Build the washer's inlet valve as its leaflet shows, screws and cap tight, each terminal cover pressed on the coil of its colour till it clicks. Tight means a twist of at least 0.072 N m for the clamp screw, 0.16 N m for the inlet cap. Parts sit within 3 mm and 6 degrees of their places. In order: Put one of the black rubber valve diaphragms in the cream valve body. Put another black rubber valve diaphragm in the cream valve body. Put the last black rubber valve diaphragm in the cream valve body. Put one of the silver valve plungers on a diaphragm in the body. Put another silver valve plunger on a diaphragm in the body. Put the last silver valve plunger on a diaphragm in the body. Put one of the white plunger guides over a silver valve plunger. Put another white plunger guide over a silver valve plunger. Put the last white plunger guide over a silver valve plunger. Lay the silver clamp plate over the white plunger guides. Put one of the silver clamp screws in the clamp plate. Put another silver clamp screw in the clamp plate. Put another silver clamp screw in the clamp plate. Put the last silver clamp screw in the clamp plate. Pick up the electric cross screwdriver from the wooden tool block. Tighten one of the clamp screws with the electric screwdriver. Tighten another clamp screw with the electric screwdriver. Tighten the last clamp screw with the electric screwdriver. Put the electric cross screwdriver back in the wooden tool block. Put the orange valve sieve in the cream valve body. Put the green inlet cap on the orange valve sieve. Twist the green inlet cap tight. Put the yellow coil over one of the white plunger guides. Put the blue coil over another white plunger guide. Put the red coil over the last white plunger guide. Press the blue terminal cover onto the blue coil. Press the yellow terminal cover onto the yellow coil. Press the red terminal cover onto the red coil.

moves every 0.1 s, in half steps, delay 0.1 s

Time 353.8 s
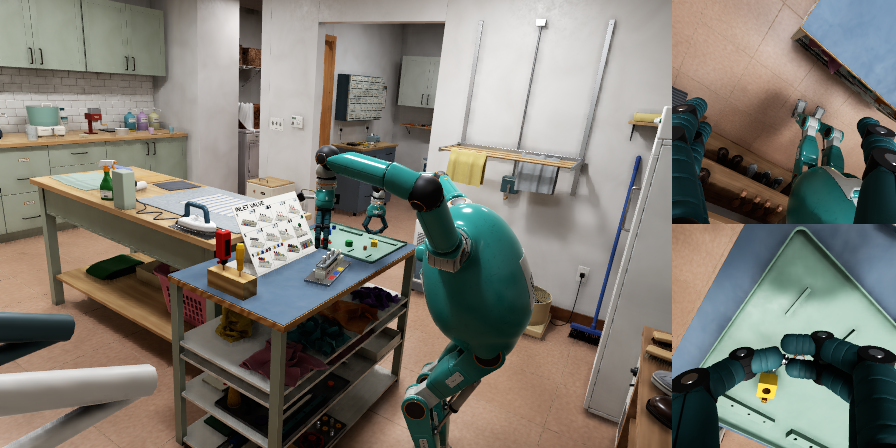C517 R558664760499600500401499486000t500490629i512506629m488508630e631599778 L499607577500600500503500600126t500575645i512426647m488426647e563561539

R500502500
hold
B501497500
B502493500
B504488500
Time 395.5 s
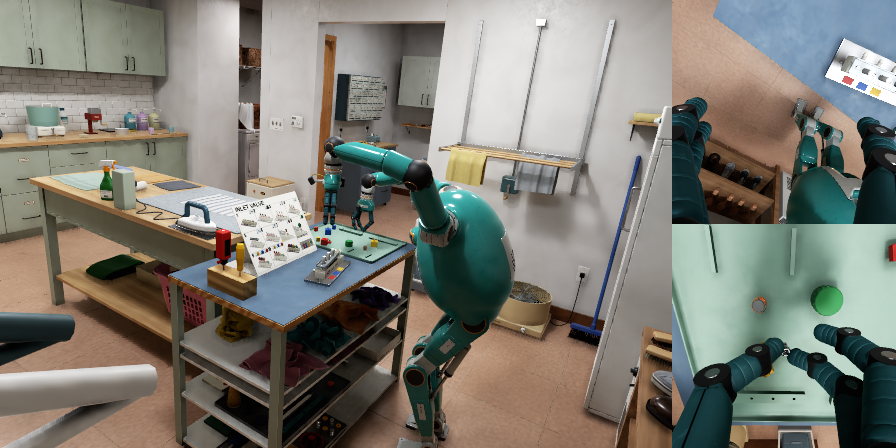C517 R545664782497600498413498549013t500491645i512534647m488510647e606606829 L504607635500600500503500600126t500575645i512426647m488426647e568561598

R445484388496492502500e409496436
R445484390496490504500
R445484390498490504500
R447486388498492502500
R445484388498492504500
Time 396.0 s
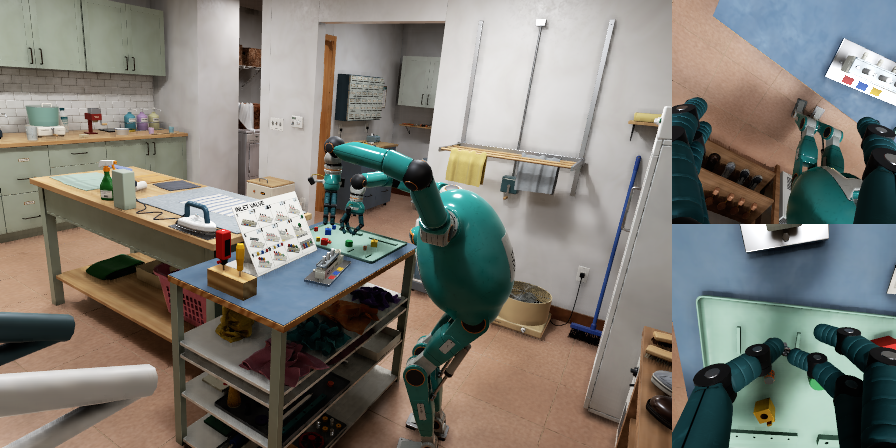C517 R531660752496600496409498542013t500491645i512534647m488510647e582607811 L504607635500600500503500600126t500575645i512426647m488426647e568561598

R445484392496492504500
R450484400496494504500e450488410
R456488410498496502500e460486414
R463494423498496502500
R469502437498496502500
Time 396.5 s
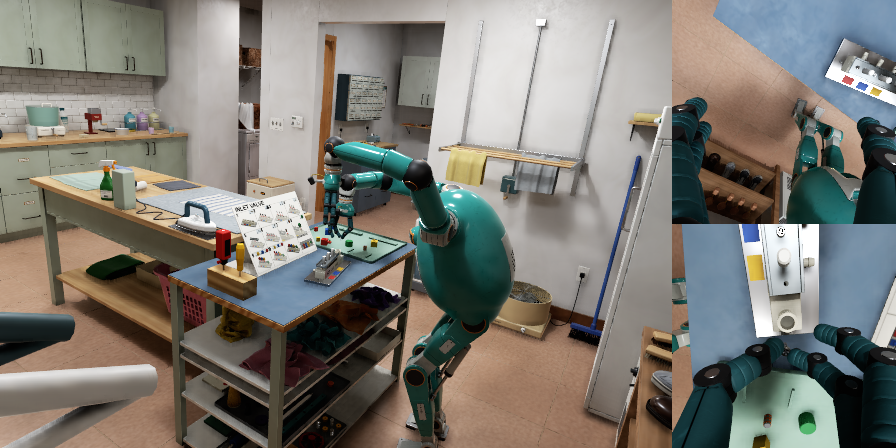C517 R517656724495600494407497536013t500491645i512534647m488510647e566604786 L504607635500600500503500600126t500575645i512426647m488426647e568561598

R478512457
R487524477500498502500
R496520490
hold
R500500500
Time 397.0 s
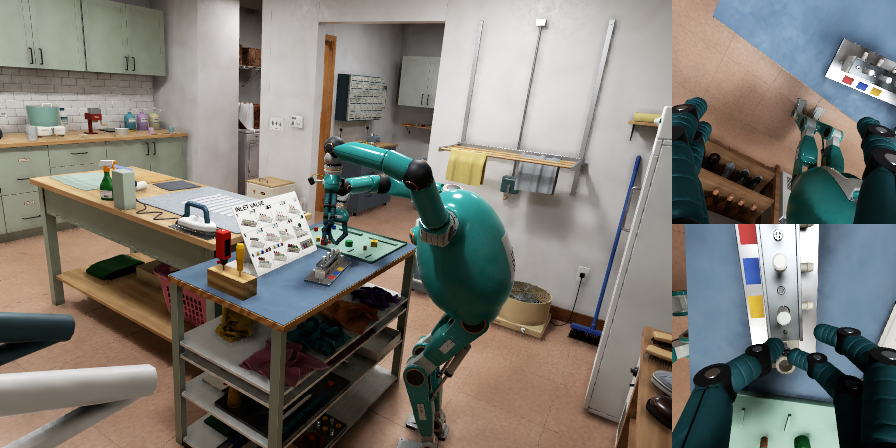C517 R512660713494600493406497534013t500491645i512534647m488510647e563607776 L504607635500600500503500600126t500575645i512426647m488426647e568561598

hold
R500502500
R500512500
R500522500500500502500
R500526498
R500522500
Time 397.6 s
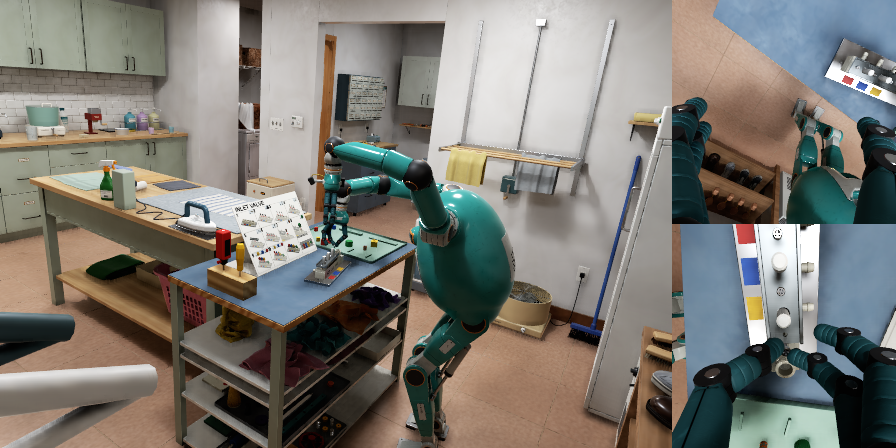C517 R512662713493600493406496534013t500491645i512534647m488510647e563608776 L504607635500600500503500600126t500575645i512426647m488426647e568561598

hold
R500504500
hold
hold
R498504500
R498510500
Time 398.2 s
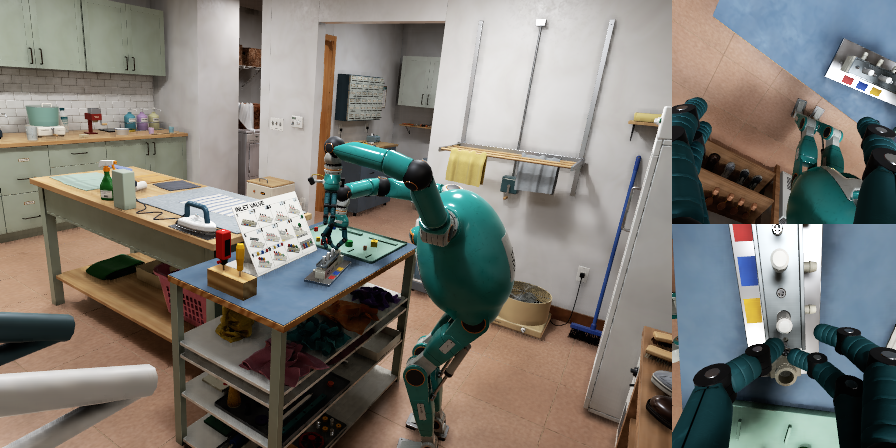C517 R512665713493600493406496534013t500491645i512534647m488510647e563610776 L504607635500600500503500600126t500575645i512426647m488426647e568561598

R500512500
R500510500
R500508500
R500506500
hold
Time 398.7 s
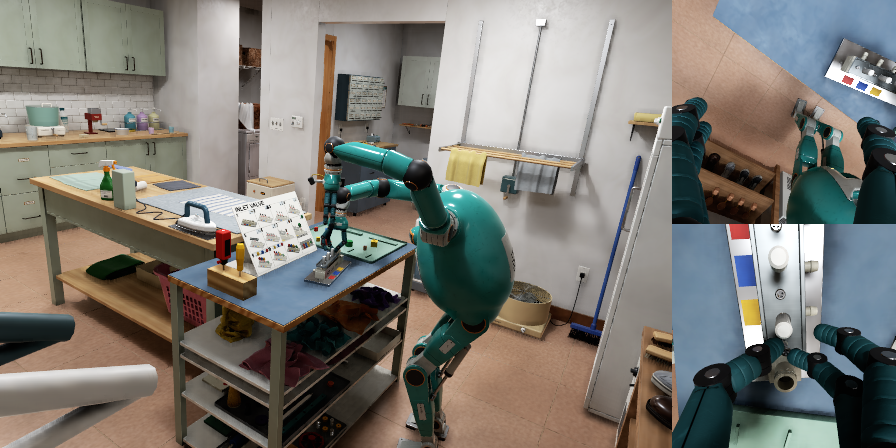C517 R512668713493600493406496534013t500491645i512534647m488510647e562611776 L504607635500600500503500600126t500575645i512426647m488426647e568561598

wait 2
R500502500
R500504500
R500506500
hold
R502504500
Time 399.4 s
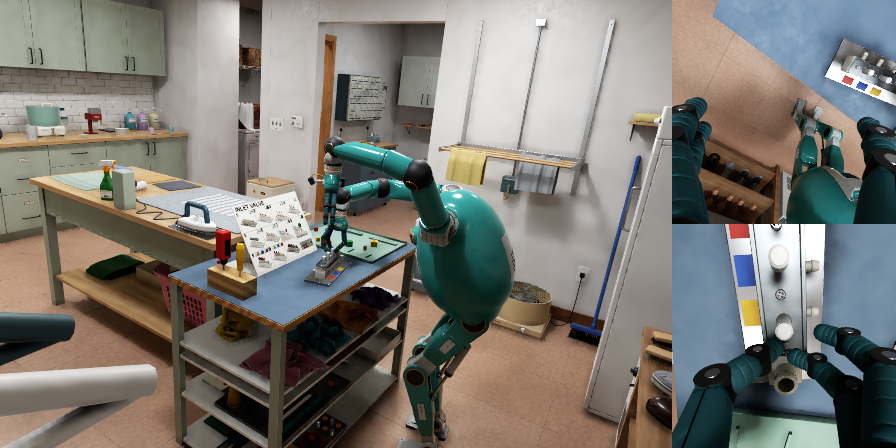C517 R512669713493600493406496534013t500491645i512534647m488510647e562612776 L504607635500600500503500600126t500575645i512426647m488426647e568561598

hold
hold
hold
R500500500
R500498500
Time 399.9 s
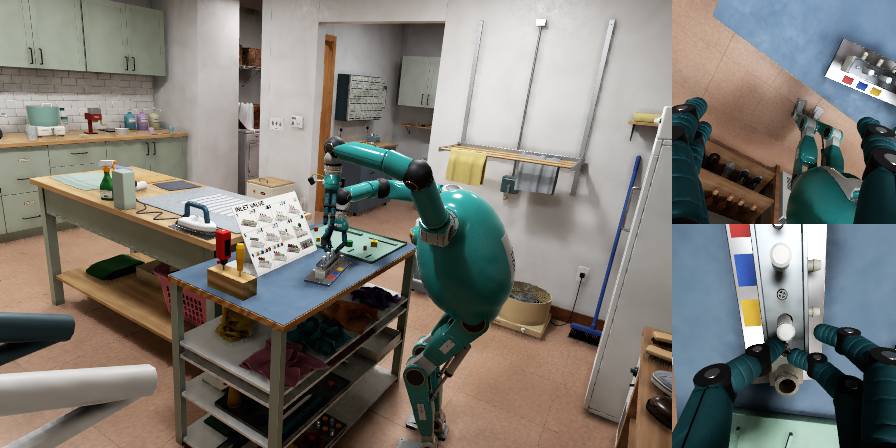C517 R512669713493600493406496534013t500491645i512534647m488510646e562612776 L504607635500600500503500600126t500575645i512426647m488426647e568561598

hold
hold
R502500498
hold
hold
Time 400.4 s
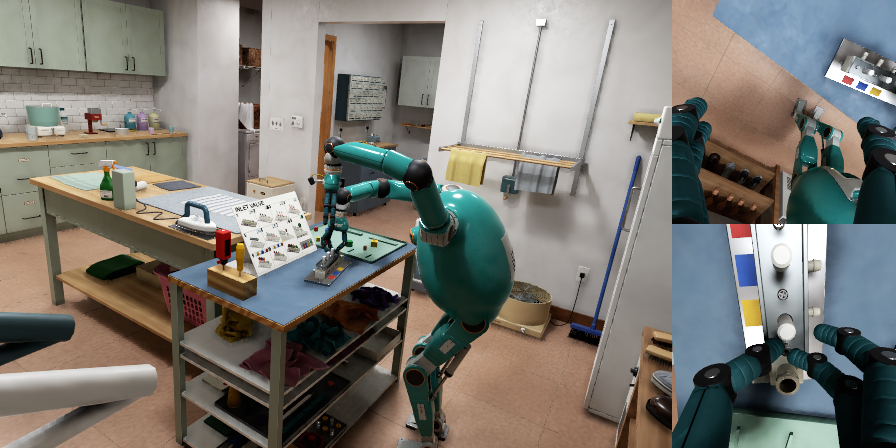C517 R513669713493600493406496534013t500491645i512534647m488510646e562612776 L504607635500600500503500600126t500575645i512426647m488426647e568561598

hold
hold
R500500502
hold
R500500502
hold
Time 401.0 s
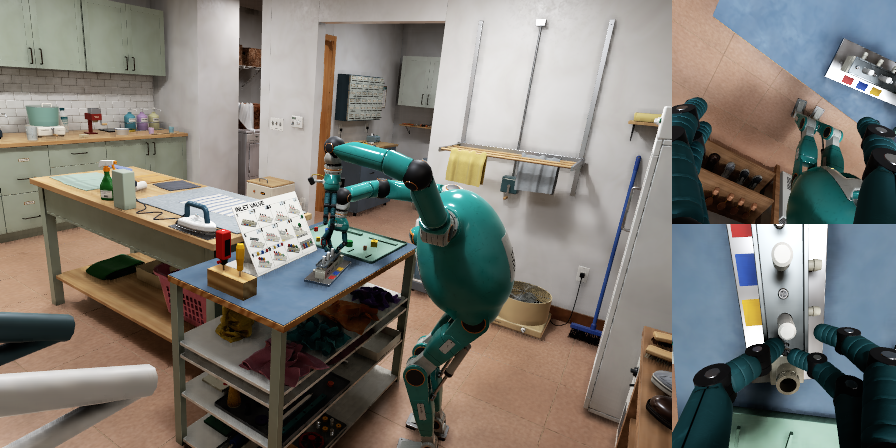C517 R513669713493600493406496534013t500491645i512534647m488510646e563612777 L504607635500600500503500600126t500575645i512426647m488426647e568561598

R500502500
hold
R500502500
hold
hold
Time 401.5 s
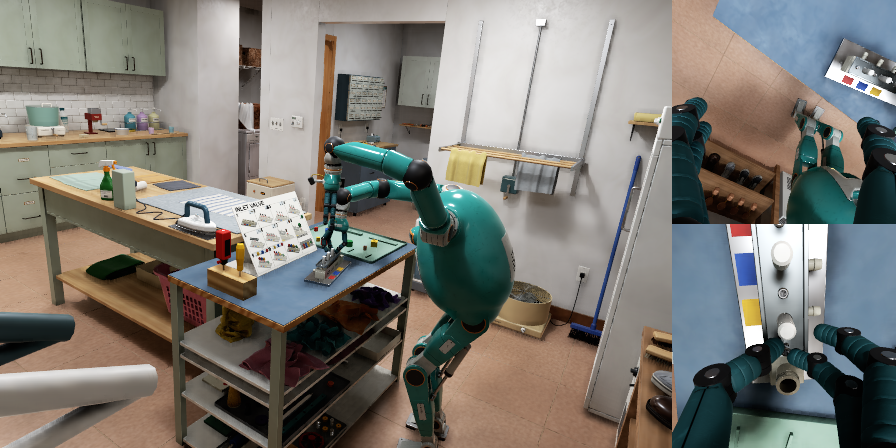C517 R513669713493600493406496534013t500491645i512534647m488510646e563612777 L504607635500600500503500600126t500575645i512426647m488426647e568561598

hold
hold
R500502500
hold
R500502500
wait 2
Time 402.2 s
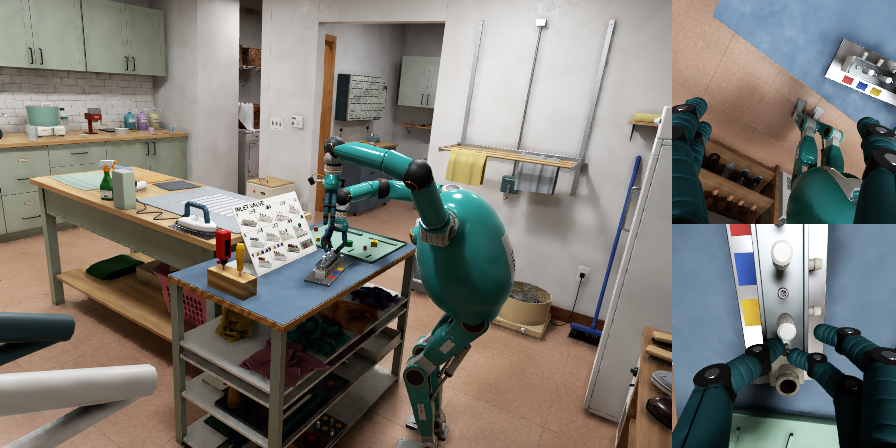C517 R513669713493600493406496534013t500491645i512534647m488510646e563612777 L504607635500600500503500600126t500575645i512426647m488426647e568561598

hold
hold
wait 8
Rt500496500m500504500
Rt500493500m500507500
Rt500491500m500509500
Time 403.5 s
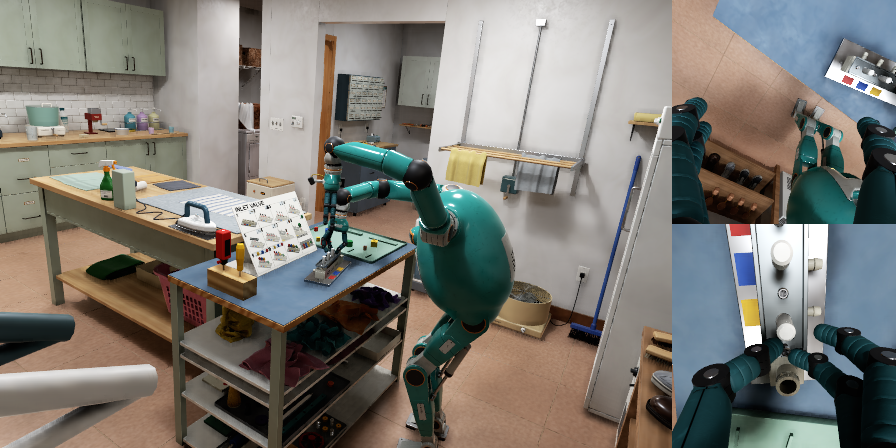C517 R513669713493600493406496534015t500490645i512534647m488511646e563612777 L504607635500600500503500600126t500575645i512426647m488426647e568561598

Rt500491500m500509500
Rt500493501m500508501
Rt500495503m500505502
hold
hold
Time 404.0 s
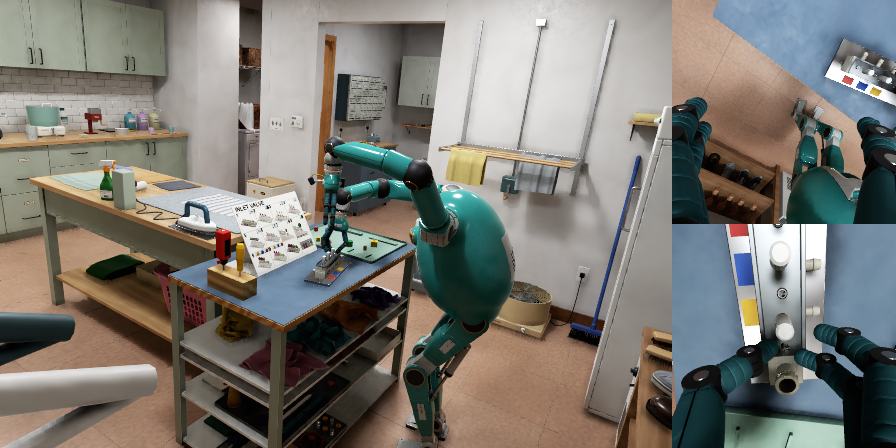C517 R512669713493599493406496534022t500486644i512534647m488517646e563612777 L504607635500600500503500600126t500575645i512426647m488426647e568561598

hold
hold
R500488500
R500470500
R500456500t500505500m500494500e500468498
R500454498t500506499
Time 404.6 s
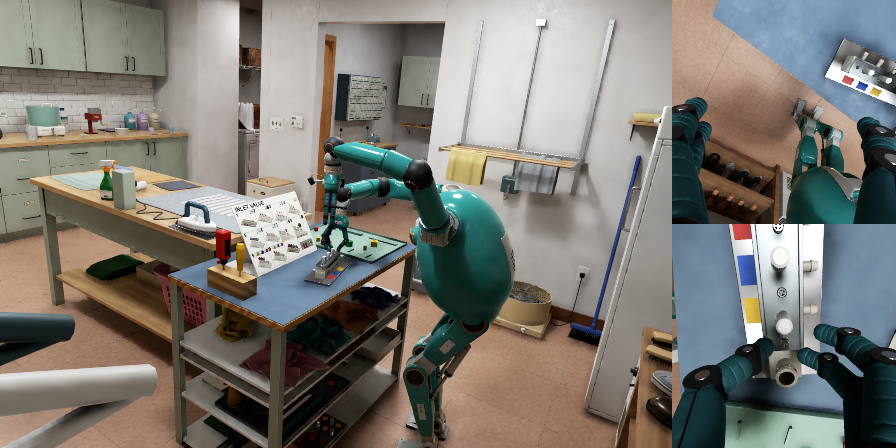C517 R513665713493600493406496534027t500482647i512534647m488520647e563611777 L504607635500600500503500600126t500575645i512426647m488426647e568561598

R500470498t500504499
R500490500m500498500
hold
R500492504500502500500t500488500i500489500m500510500
R503470516500510500500t500480500i500497500m500518500
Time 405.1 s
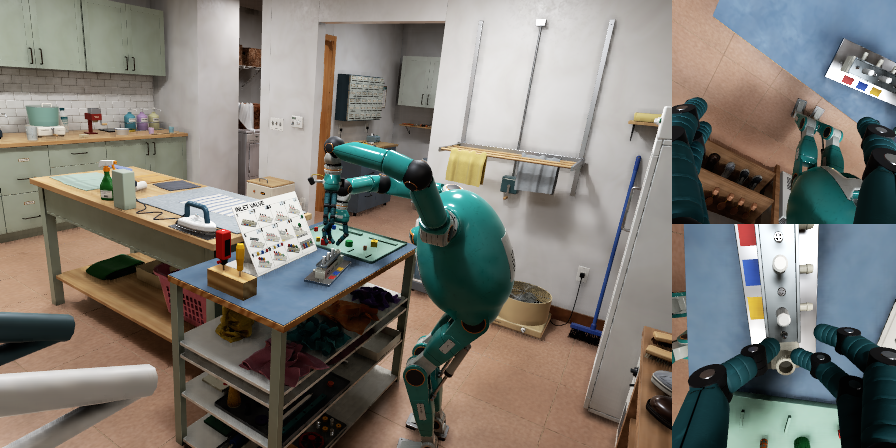C517 R513659713493600493406496534019t500487646i512534647m488513647e563606776 L504607635500600500503500600126t500575645i512426647m488426647e568561597

R504452538500520500500t500474500i500508500m500525500
R505452574502534498500t500473500i500520500m500527500
R508460606502548496500i500518499m500520499
R511464622502558496500t500489499i500511499e539476580
R511464626500564496500e543474578
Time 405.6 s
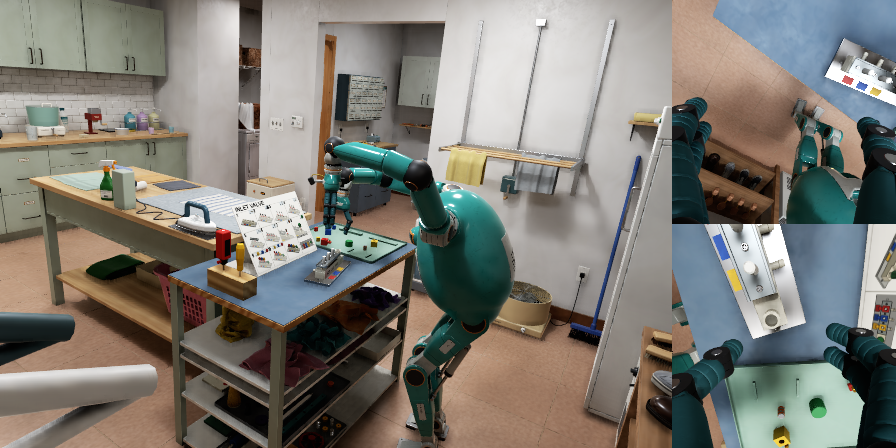C517 R514649732493600496421496561076t500453646i512546647m488546647e567601787 L504607635500600500503500600126t500575645i512426647m488426647e568561597

R509464626500568496500m500502500
R509466628502570496500
R509464628502570496500
R511466628500570496500
R511466628500572496500e544480542
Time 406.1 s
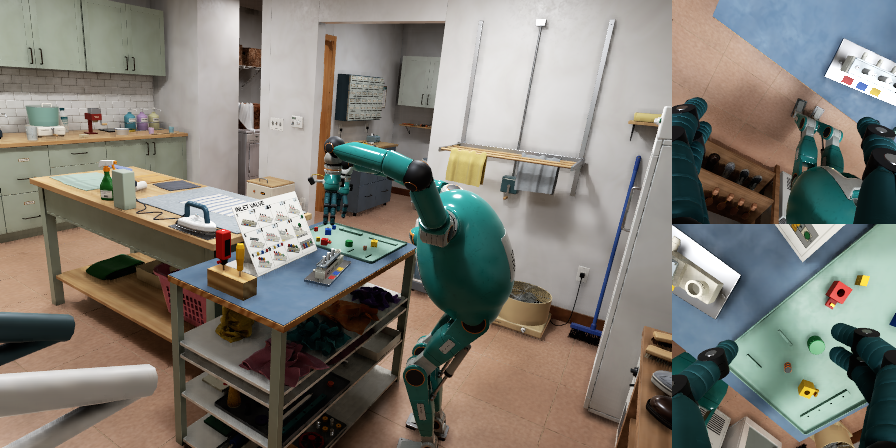C517 R516639766495600500473498596081t500450645i512549646m488549647e579596806 L504607635500600500503500600126t500575645i512426647m488426647e568561597

R509464628500570496500e541478534
R509464626498568496500e535484529
R509470624498564496500e529490523
R509468620500558498500e521486515
R509468610500550498500e516484507
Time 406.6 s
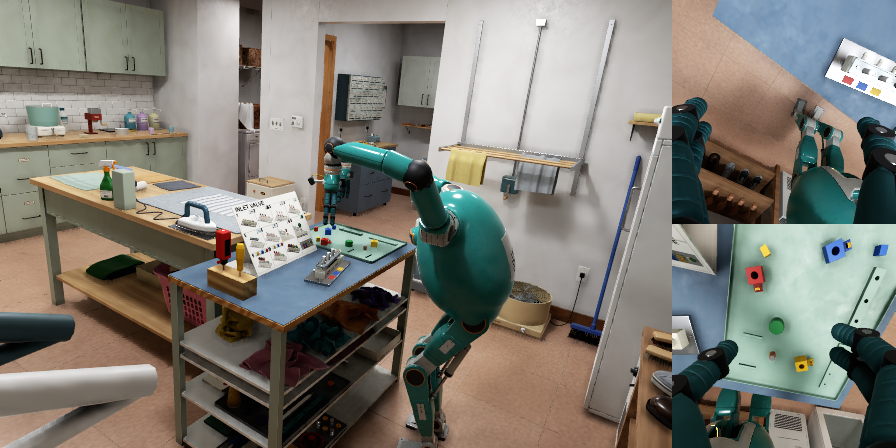C517 R519630800499600500535500594082t500450645i512549646m488549647e589592815 L504607635500600500503500600126t500575645i512426647m488426647e568561598

R508472596500540498500
R507480574500528500500
R504492540500514500500
R501496512
R498498498502500500500
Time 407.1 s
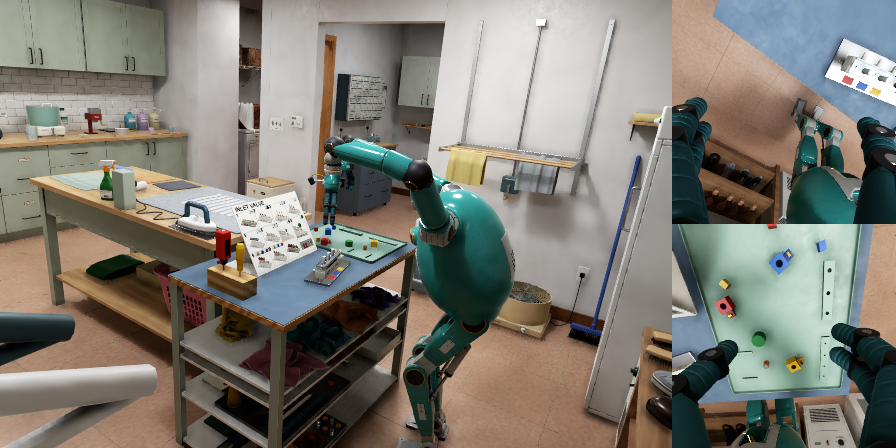C517 R520625819500600499559501581082t500450645i512549646m488549647e592589816 L504607635500600500503500600126t500575645i512426647m488426647e568561598

hold
hold
B500501500
B501503500
B501505500
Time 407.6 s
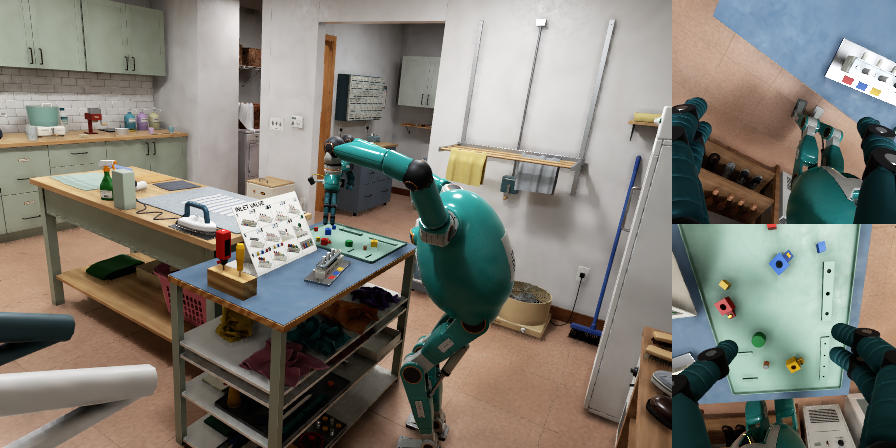C517 R520624819500600500559500581082t500450645i512549646m488549647e591589816 L504607635500600500503500600126t500575645i512426647m488426647e568561597

B501507500
B502509500
B502510500
B503512500
B503514500
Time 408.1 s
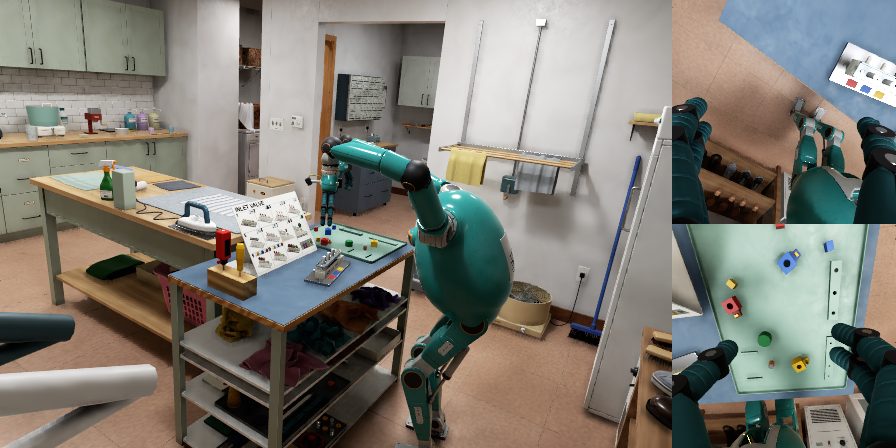C517 R517624815500600500559500581082t500450645i512549646m488549647e589589812 L501607631500600500503500600126t500575645i512426647m488426647e565561594

R500500500 B503516500
B503517500
B504519500
B505521500
B505522500
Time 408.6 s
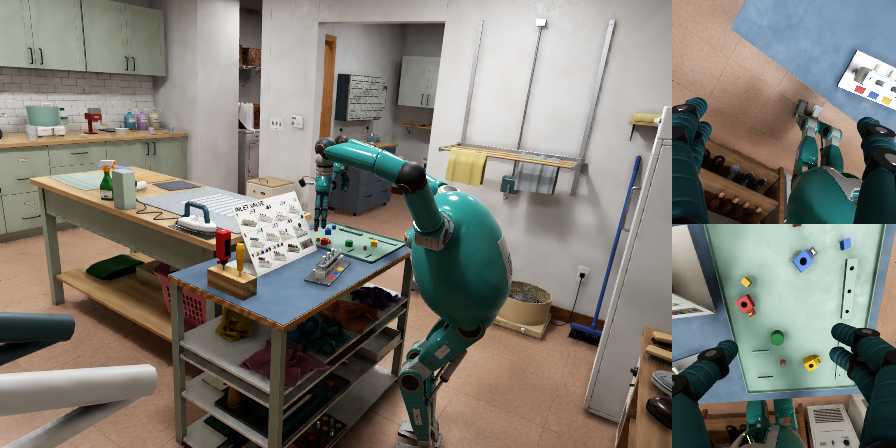C517 R512624807500600500559500581082t500450645i512549646m488549647e584589805 L496607623500600500503500600126t500575645i512426647m488426647e560561587

B505523500
B505525500
B505527500
B506528500
B506530500
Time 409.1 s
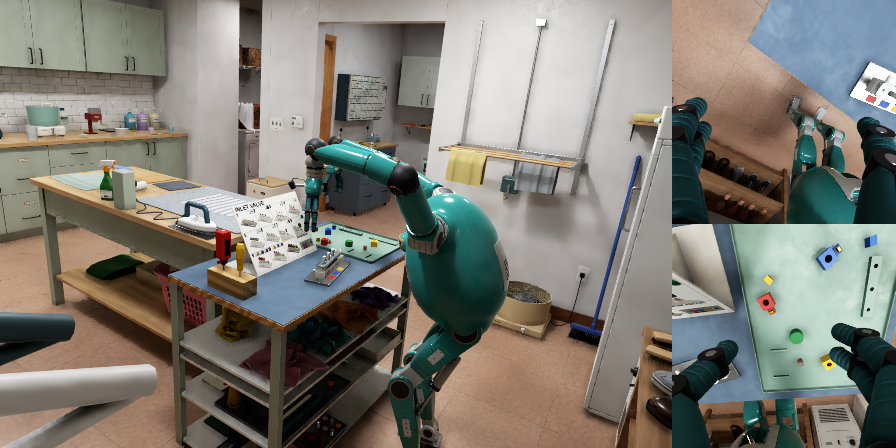C517 R505624796500600500559500581082t500450645i512549646m488549647e577589794 L489607612500600500503500600126t500575645i512426647m488426647e553561576

B507531500
B507532500
B507533500
B507534500
B507535499
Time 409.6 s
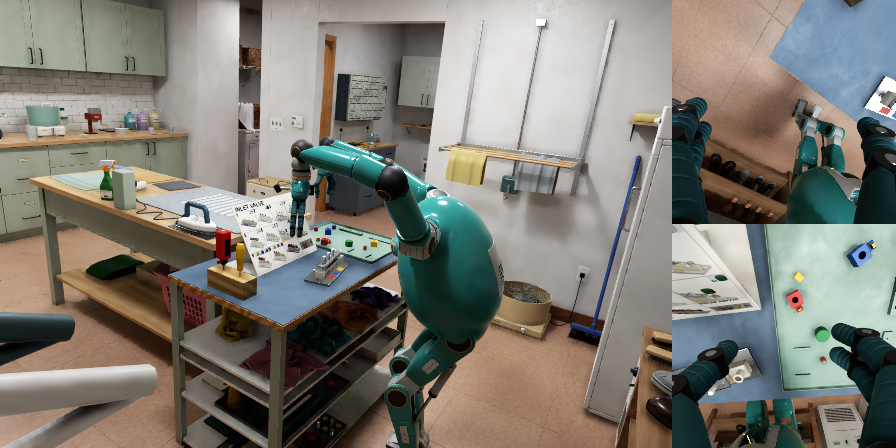C517 R495625781500600500559500581082t500450645i512549646m488549647e567589780 L479607597500600500503500600126t500575645i512426647m488426647e543561561

B508536499
B508537500
B508538500
B508539500
B508539500
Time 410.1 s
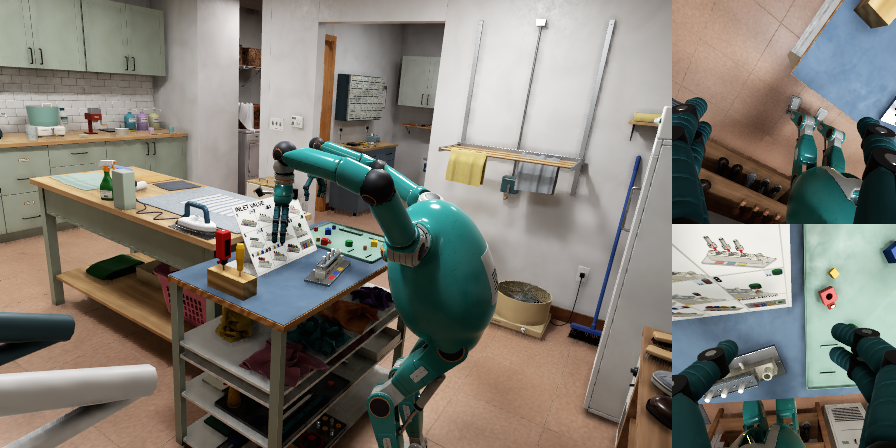C517 R483625765500600500559500581082t500450645i512549646m488549647e556589763 L467607580500600500503500600126t500575645i512426647m488426647e532561545

B508540500
B508540500
B509540500
B509541500
B509541500
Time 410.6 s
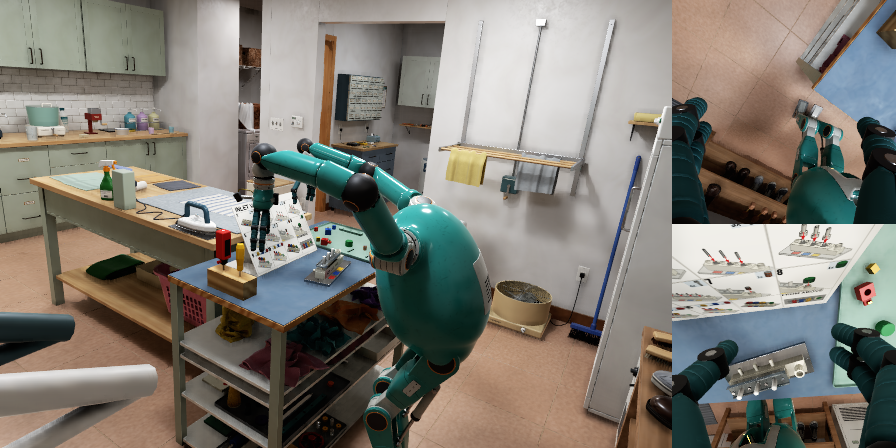C517 R471624746500600500559500581082t500450645i512549646m488549647e544589745 L455607562500600500503500600126t500575645i512426647m488426647e520561527

B508541500
B508541500
B509542500
B509542500
B509541500
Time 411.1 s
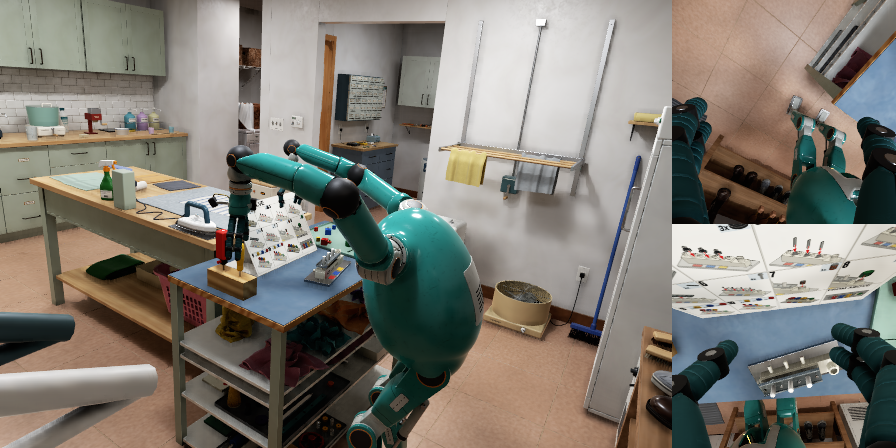C517 R458624727500600500559500581082t500450645i512549646m488549647e531589726 L442607543500600500503500600126t500575645i512426647m488426647e507561508

B508540500
B508540500
B508540500
B509540500
B508539499
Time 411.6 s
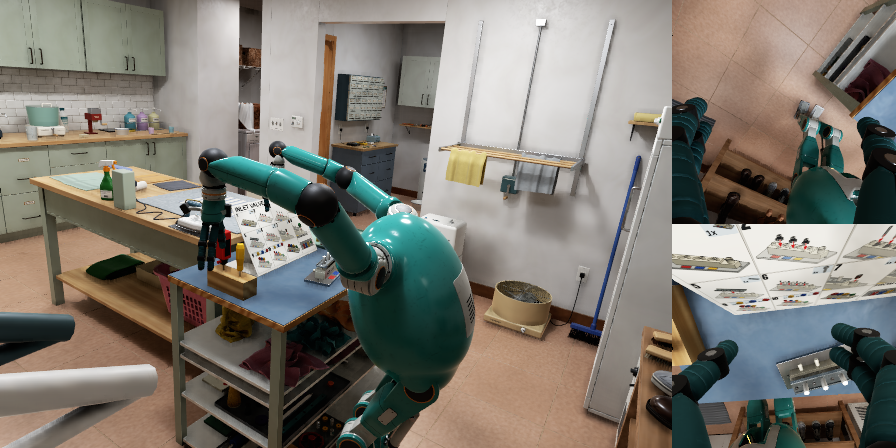C517 R446624709500600500559500581082t500450645i512549646m488549647e519589707 L430607525500600500503500600126t500575645i512426647m488426647e495561489

B508538499
B508537500
B508537500
B507536500
B507535500
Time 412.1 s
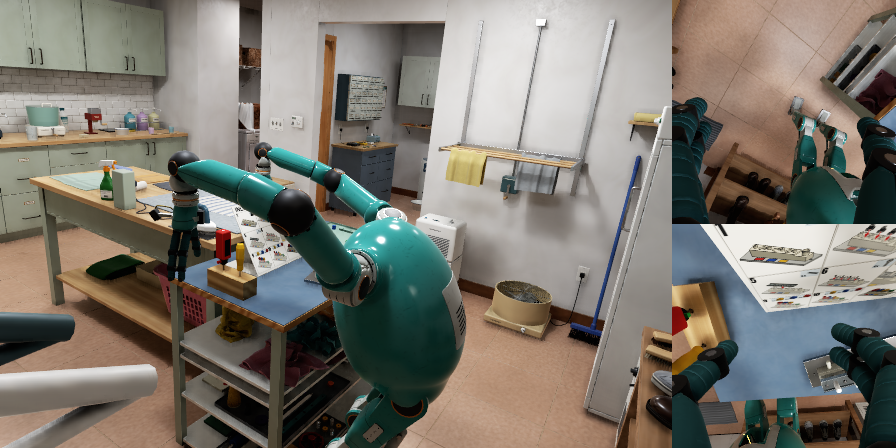C517 R436624693500600500559500581082t500450645i512549646m488549647e507589690 L419607509500600500503500600126t500575645i512426647m488426647e483561472

B507534500
B507532500
B507531500
B506530500
B506529500
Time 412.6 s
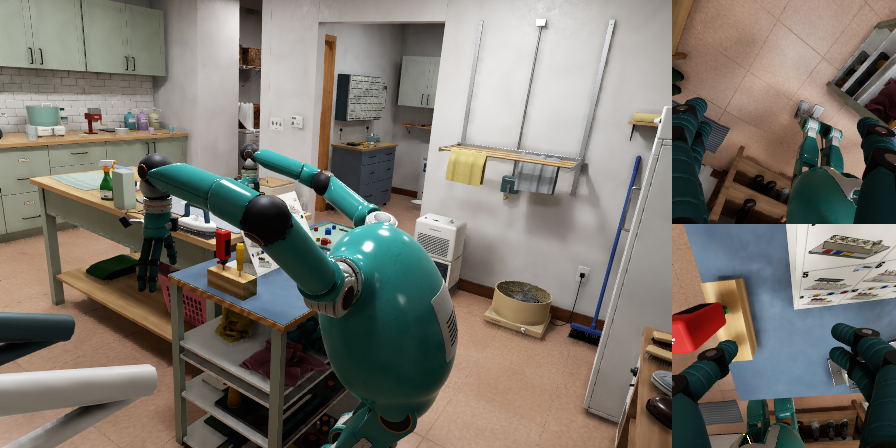C517 R424624677500600500559500580082t500450645i512549646m488549647e497589675 L408607493500600500503500600126t500575645i512426647m488426647e472561456

B506528500
B506526500
B505524500
B504523500
B504522500
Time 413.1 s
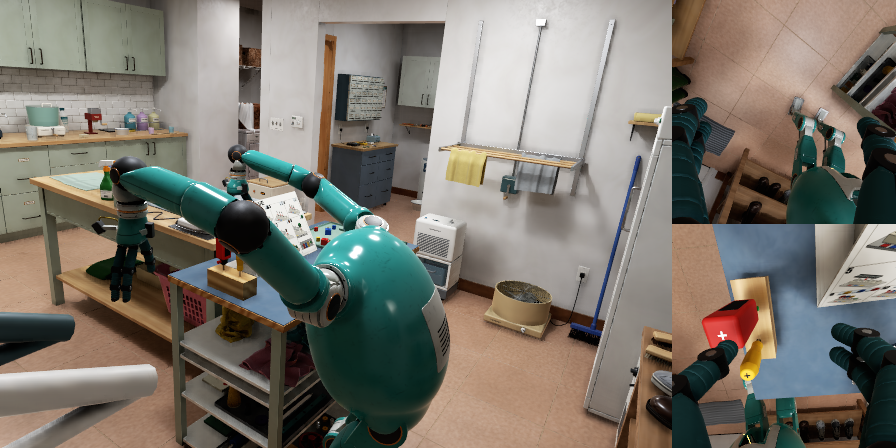C517 R416625665500600500559500581082t500450645i512549646m488549647e488589662 L400607481500600500503500600126t500575645i512426647m488426647e464561444

B504520500
B504518500
B504516500
B503515500
B503513500
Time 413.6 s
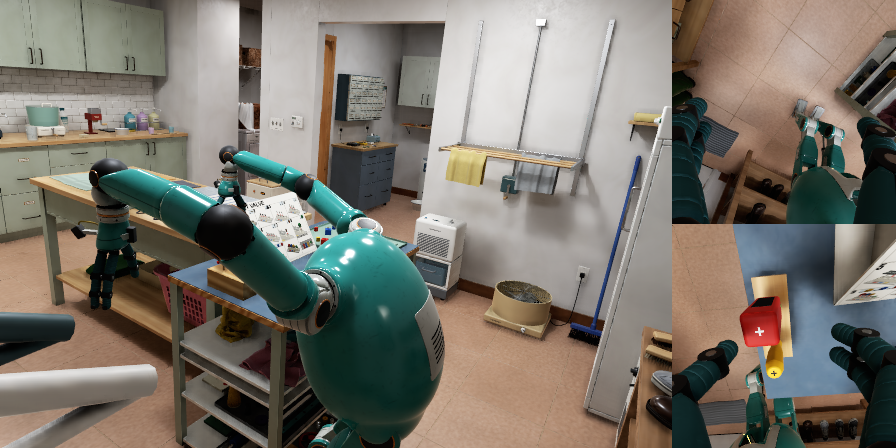C517 R410624656500600500559500581082t500450645i512549646m488549647e482589653 L394607472500600500503500600126t500575645i512426647m488426647e458561435

B502511500
B502509500
B502508500
B501506500
B501504500
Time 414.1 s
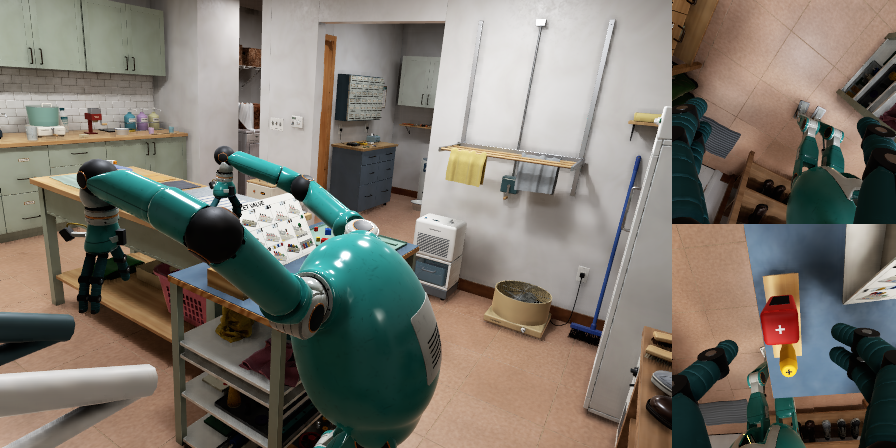C517 R407624652500600500559500580082t500450645i512549646m488549647e479589649 L391607468500600500503500600126t500575645i512426647m488426647e455561430

hold
hold
hold
hold
hold
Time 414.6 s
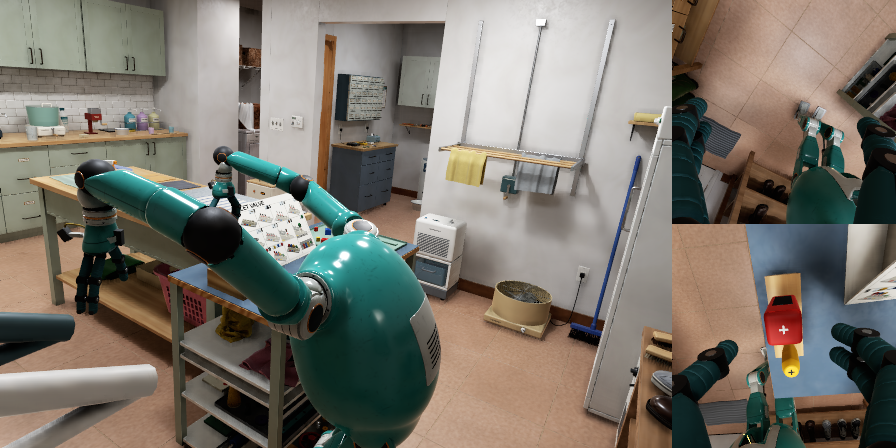C517 R407625651500600500559500580082t500450645i512549646m488549647e478589648 L391607467500600500503500600126t500575645i512426647m488426647e454561429

R498528500500496500500
R496556502500494500500
R496580502500494500500
R498586500
R500586500
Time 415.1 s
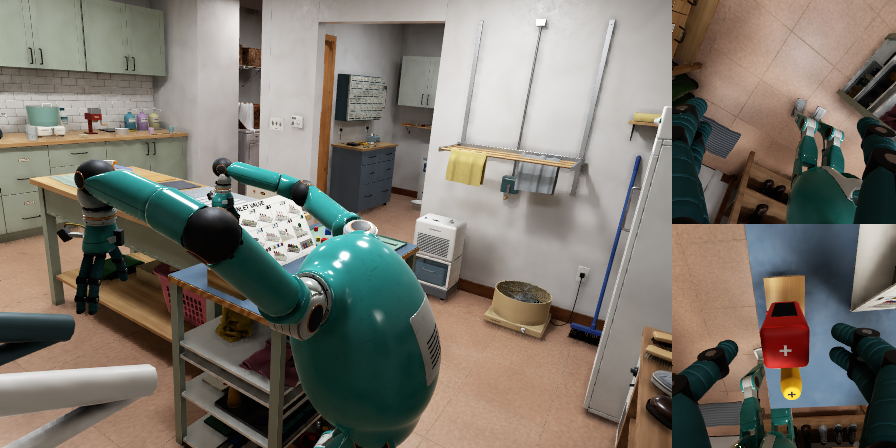C517 R406637651500600500556500583082t500450645i512549646m488549647e479594650 L390607467500600500503500600126t500575645i512426647m488426647e454561429

R500576500
R500562500
R500546500e504514506
R500526500
hold
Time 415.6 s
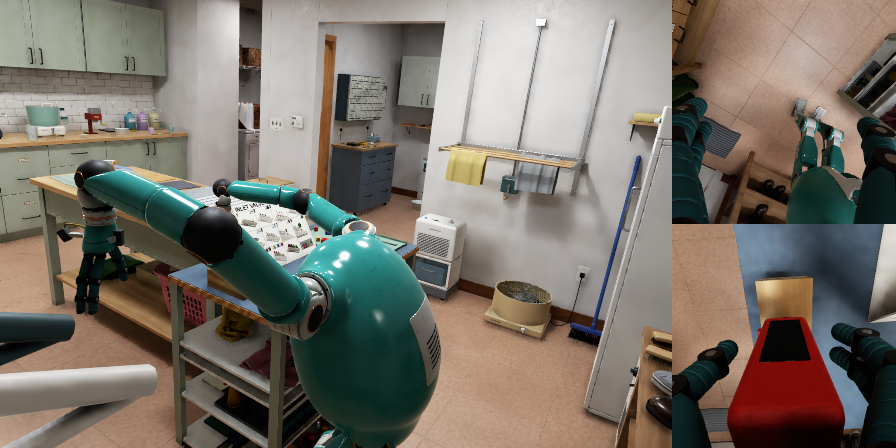C517 R406654651500600500556500583082t500450645i512549646m488549647e481602653 L390607467500600500503500600126t500575645i512426647m488426647e454561429

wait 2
Rt500506500i500494500m500495500
hold
Rm500495500
Ri500495500m500495500
Ri500495500m500495500
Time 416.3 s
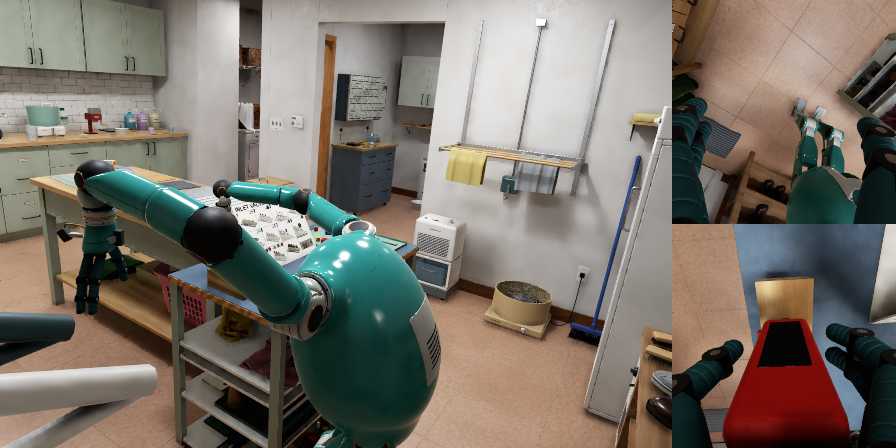C517 R406654651500600500556500583072t500455645i512544646m488545647e481602654 L390607467500600500503500600126t500575645i512426647m488426647e454561429

Rt500504500i500495500m500495500
Rt500505500i500495500m500495500
Rt500505500i500495500m500495500
Rt500505500i500495500m500495500
Rt500505500i500495500m500495500
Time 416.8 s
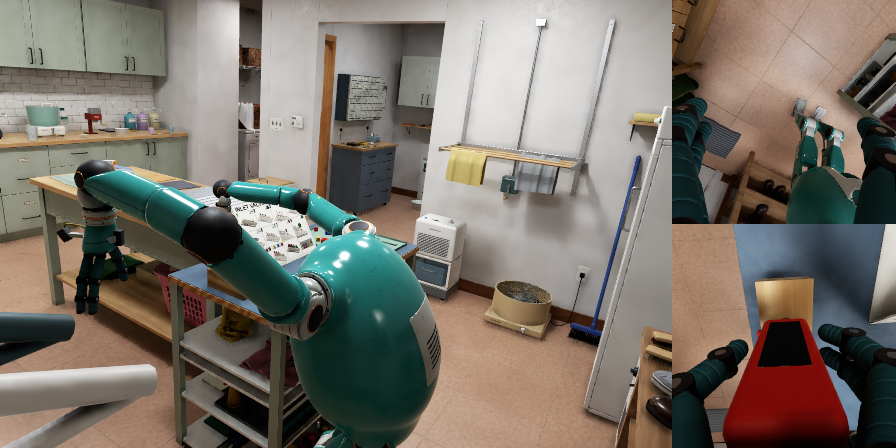C517 R406654651500600500556500583060t500460645i512537646m488538647e481602654 L390607467500600500503500600126t500575645i512426647m488426647e454561429

Rt500505500i500495500m500495500
Rt500505500i500495500m500495500
Rt500505500i500495500m500495500
Rt500504500i500495500m500495500
Rt500504500i500500501m500495500
